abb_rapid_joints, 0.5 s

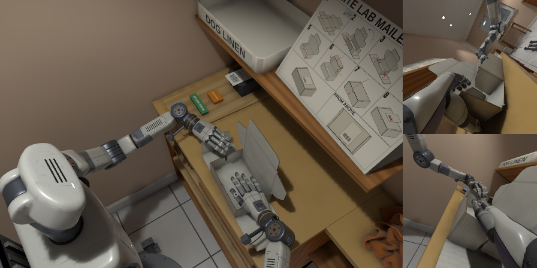R joints 38 43 -52 93 110 -47 -56, 517 -79 807, 0 48 -88, 29 84 45, 28, tips 49 106 74, 27 143 97, 4 153 102, -17 142 101, -40 123 85. L joints 29 27 -17 76 112 -72 -99, 590 132 850, 35 -67 -65, 14 73 -67, 90, tips 12 9 123, 21 -96 126, 4 -96 125, -12 -96 122, -28 -96 107. Torso joints 639. Base. Camera 189 -404 1894, 30 50 -81, 79 -60 -8
T_ROB_R: MoveAbsJ [38.0,43.0,-51.8,92.8,109.8,-47.1,-55.9], vmax, fine, tool0;
T_ROB_R: g_MoveTo 27.7;
T_ROB_R: Set_thumb [49.4,105.6,73.8];
T_ROB_R: Set_index [26.7,143.1,97.2];
T_ROB_R: Set_middle [4.2,153.5,102.2];
T_ROB_R: Set_ring [-17.3,141.8,101.4];
T_ROB_R: Set_little [-39.8,122.6,85.2];
T_ROB_L: MoveAbsJ [28.8,27.1,-16.9,76.0,111.7,-71.8,-99.3], vmax, fine, tool0;
T_ROB_L: g_MoveTo 90.4;
T_ROB_L: Set_thumb [11.7,9.3,122.8];
T_ROB_L: Set_index [21.5,-96.2,125.6];
T_ROB_L: Set_middle [3.8,-96.1,125.3];
T_ROB_L: Set_ring [-12.3,-96.0,122.0];
T_ROB_L: Set_little [-27.6,-95.9,106.6];
Set_torso [639.5];
Set_base [0.0,0.0,0.0];

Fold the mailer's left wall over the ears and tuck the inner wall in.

T_ROB_R: MoveAbsJ [36.2,42.2,-51.2,91.2,111.2,-47.0,-58.8], vmax, fine, tool0;
T_ROB_R: g_MoveTo 28.4;
T_ROB_R: Set_thumb [51.1,105.0,73.9];
T_ROB_R: Set_index [26.5,142.9,98.0];
T_ROB_R: Set_middle [4.3,152.9,102.7];
T_ROB_R: Set_ring [-18.0,145.0,97.3];
T_ROB_R: Set_little [-40.3,122.1,85.6];
T_ROB_L: MoveAbsJ [30.8,26.2,-19.6,81.5,107.8,-68.4,-92.4], vmax, fine, tool0;
T_ROB_L: g_MoveTo 74.9;
T_ROB_L: Set_thumb [20.7,-2.7,124.6];
T_ROB_L: Set_index [21.4,-96.2,125.6];
T_ROB_L: Set_middle [3.9,-96.3,125.3];
T_ROB_L: Set_ring [-12.2,-95.3,121.9];
T_ROB_L: Set_little [-27.8,-97.6,106.3];
Set_torso [638.6];
Set_base [0.0,-0.1,0.0];
